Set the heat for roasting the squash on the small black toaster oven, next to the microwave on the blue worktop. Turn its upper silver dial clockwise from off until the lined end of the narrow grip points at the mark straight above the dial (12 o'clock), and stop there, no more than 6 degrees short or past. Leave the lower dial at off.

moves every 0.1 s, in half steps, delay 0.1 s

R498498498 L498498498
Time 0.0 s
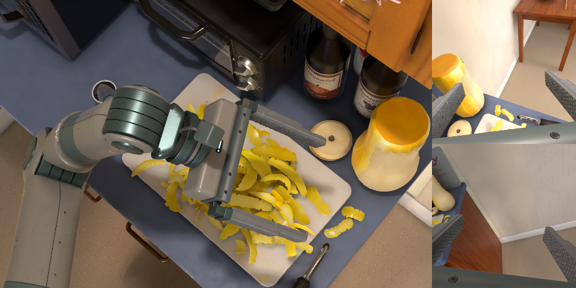C570 R543727177549548573559544432128e512754068 L511729314581555480477499403128e408760336

R498496498
R498488498e500492500 Le498500496
R498478498e500482500 L498500496e495498492
R498468496e498472500 Le493498489
R498462496e498464500 Le492496485
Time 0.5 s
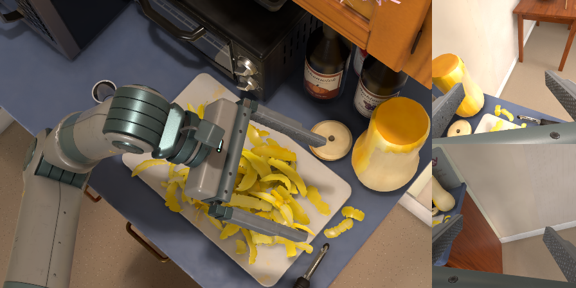C570 R544724177549548573559544432128e512751068 L511729314581555480477499403128e408760335

R498456496e500460500 L498498498e492496483
R498454498e500458500 Le490494483
R498458498e500460500 L498498498e490492483
R498462498e500466500 Le490492485
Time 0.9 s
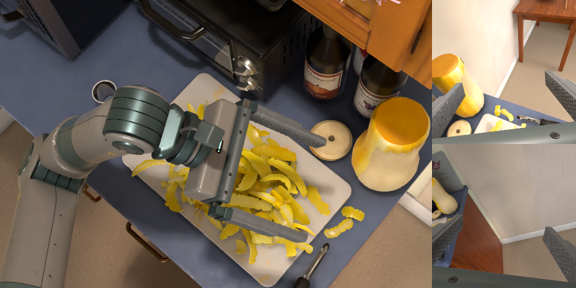C570 R543717177549548573559544432128e512744068 L511729314581555480477499403128e406759332

R498472498e500474500 L498496496
R498482496
hold
hold
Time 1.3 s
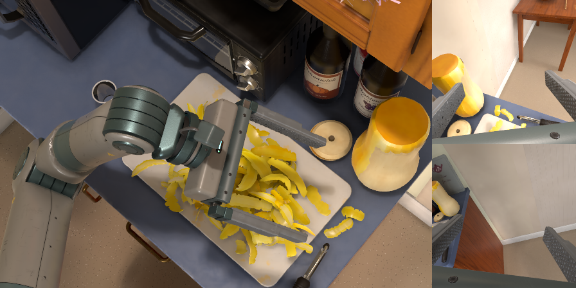C570 R543713177549548573559544432128e512740068 L511729314581555480477499403128e405759331

hold
L501504506508494497492
L504514516516486496477
L502530534527478493500
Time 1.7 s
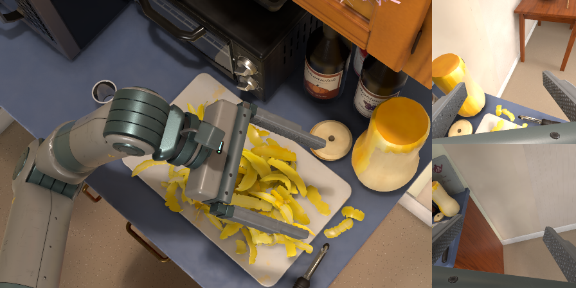C570 R544713177549548573559544432128e512740068 L512730315582555484480503402105e405760331

L494540553535470492476
L468554582545462491500
L443560605551456491477
L418560619553454492500
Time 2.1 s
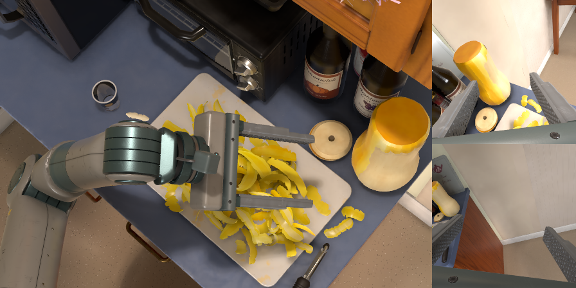C570 R544713177549548573559544432128e512740068 L508739327585551514500527404057e398770323

R496498498 L404556621552454495477e414586407
L394552618548454497500e411576401
L389546612546456499492e419570396
L394538600540460502500
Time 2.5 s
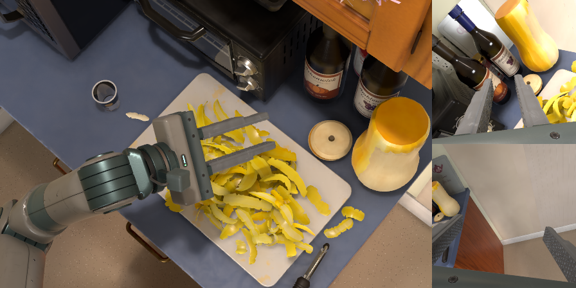C570 R543713177549548573559544432128e512740068 L492748348578539549525553419026e383784307

L406530584536466502500
L426522564528472501500
L445516546522478502500
L465508526512486501500
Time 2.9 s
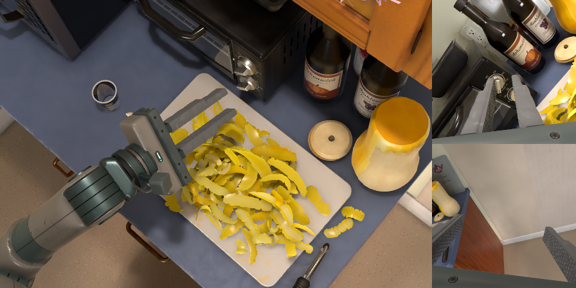C570 R543713177549548573559544432128e512740068 L478753360567529568537566435026e376792293

L483502512506492499500
hold
hold
L498498498
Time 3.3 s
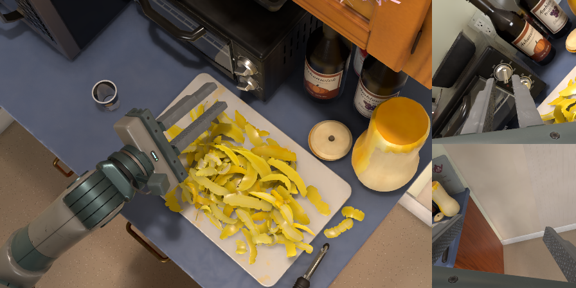C570 R543713177549548573559544432128e512740068 L476753362565527571539568438026e376793291

hold
hold
L498496496
L498494496
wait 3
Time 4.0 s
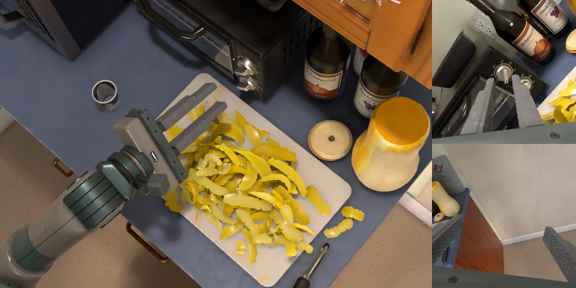C570 R543713177549548573559544432128e512740068 L476753362565527571539568438026e376793291

L505506510
L512512523502500500500
L524520538504498500500
L531524543
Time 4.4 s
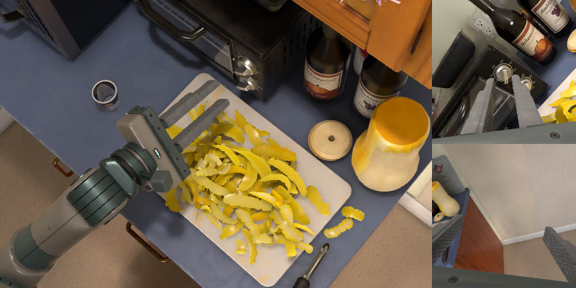C570 R543713177549548573559544432128e512740068 L478755365564527572540568439026e377794291

L531522545504498500500
L531520541
L524514534504498498500
L521508524
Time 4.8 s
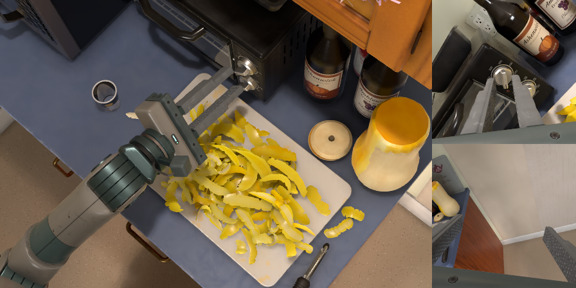C570 R543713177549548573559544432128e512740068 L484759373564525573540569440026e382795293

L514504517
L509500511
hold
hold
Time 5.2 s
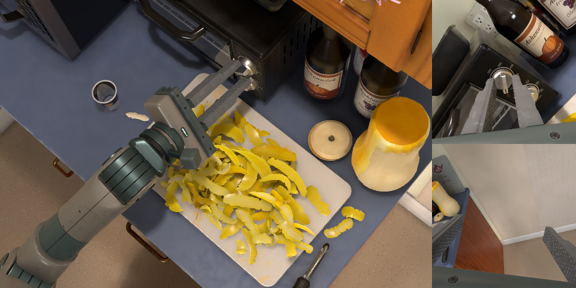C570 R543713177549548573559544432128e512740068 L486760376564524573541570441026e385796293

hold
hold
L498496498500500500474
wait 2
L498496498
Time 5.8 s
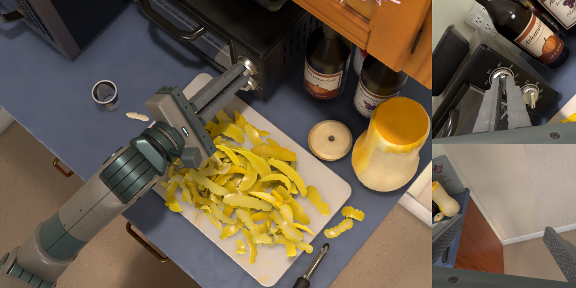C570 R543713177549548573559544432128e512740068 L486760375564524573541569441009e385796293

L498496498507502507500
L498496498514506517500
L498496498527512531500
L498496498539518548500e446452538
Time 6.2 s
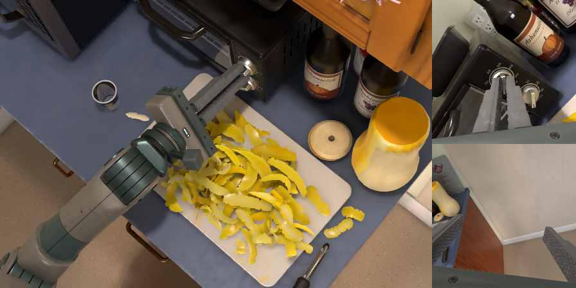C570 R543713177549548573559544432128e512740068 L486760375563524574537574444009e383794295

L498496498555524565500e457460531
L498496498569530581500e476474521
L498496498578532590500e489488509
L498496498583534598500e495492507
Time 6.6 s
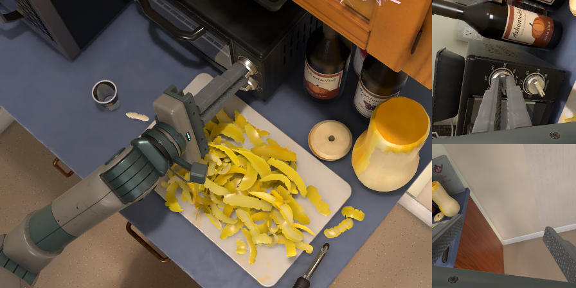C570 R543713177549548573559544432128e512740068 L486760376563524574499595470010e378790298

L498496498585534600500e497494506
L498496498585534600500e499494506
L498496500585532598500e503498506
L498496500585532598500e506500503
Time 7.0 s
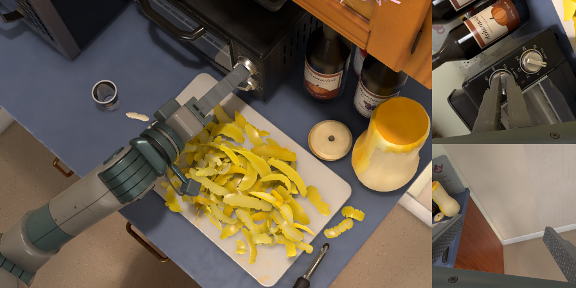C570 R543713177549548573559544432128e512740068 L486760375564524573445581522009e377789298

L498496500578530592500e506500503
L500498502571526583500e508500503
L500498502558520568500e509500505
L500498502546516551500e508502503
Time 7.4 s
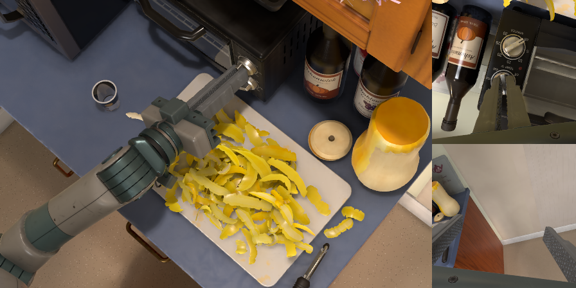C570 R543713177549548573559544432128e512740068 L486760375564524573423526559008e377789298

L500498502530510535500e508502503
L500498502516506520500
hold
hold
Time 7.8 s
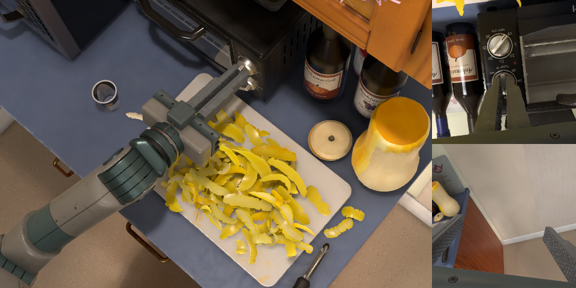C570 R543713177549548573559544432128e512740068 L486760375563525573424500565008e378790298

hold
L498498498500500500500
hold
hold
hold
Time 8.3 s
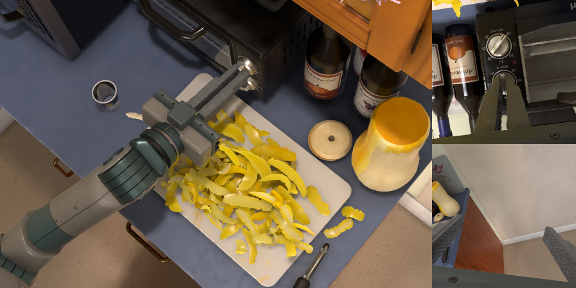C570 R543713177549548573559544432128e512740068 L486760375563525573424500565008e377789298

L498498498500500500518
hold
hold
hold
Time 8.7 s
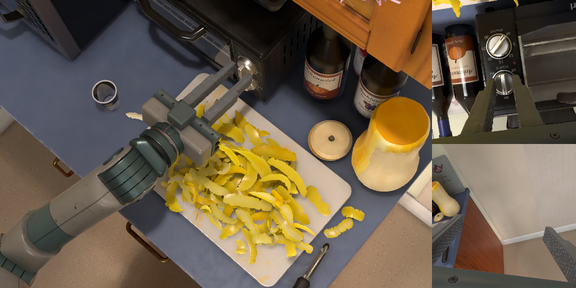C570 R543713177549548573559544432128e512740068 L486760375563525573424500565026e377789298

L498496498500500500511
L493494491
L484488482502502498520
L470478467
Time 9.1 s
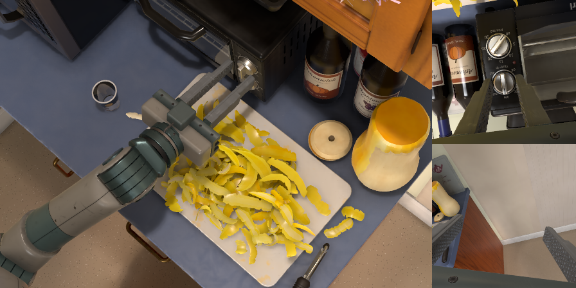C570 R543713177549548573559544432128e512740068 L485759374564524573425500566057e376789297

L457468454502504496521
L450454449502504496500
L450446449504504496500
L459448458504504498500
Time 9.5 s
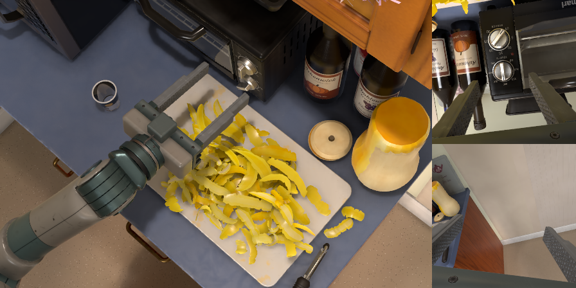C570 R543713177549548573559544432128e512740068 L478753366566522572426500567078e369788294

L471458469
L482470482
L491482489500502498503
hold
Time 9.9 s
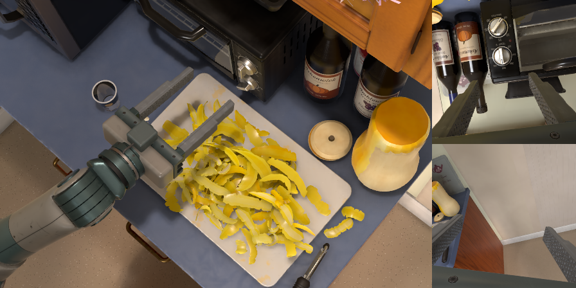C570 R543713177549548573559544432128e512740068 L474747362567521571427500568081e365785294

hold
hold
hold
hold
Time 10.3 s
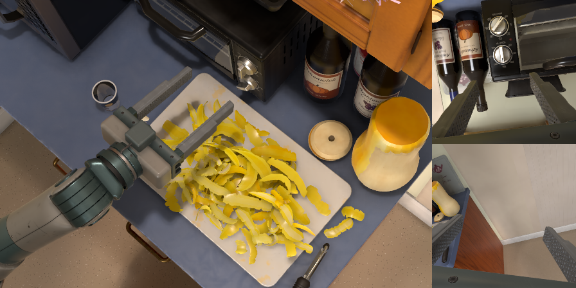C570 R543713177549548573559544432128e512740068 L474747362567521571427501569081e364785294

hold
hold
L498498498
hold
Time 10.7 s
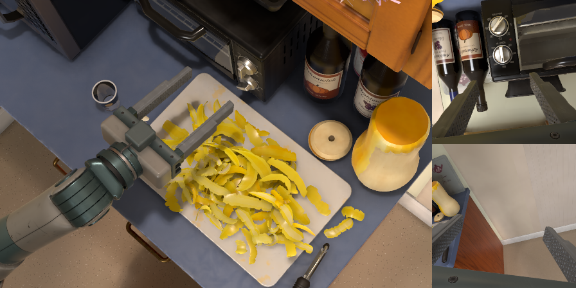C570 R543713177549548573559544432128e512740068 L474747362567521571427501569081e364785294

hold
hold
hold
hold
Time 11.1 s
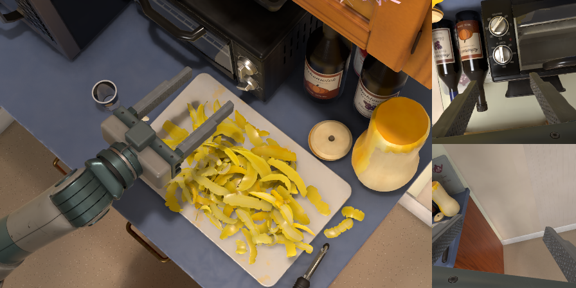C570 R543713177549548573559544432128e512740068 L474747362567521571427501569081e364785294

done
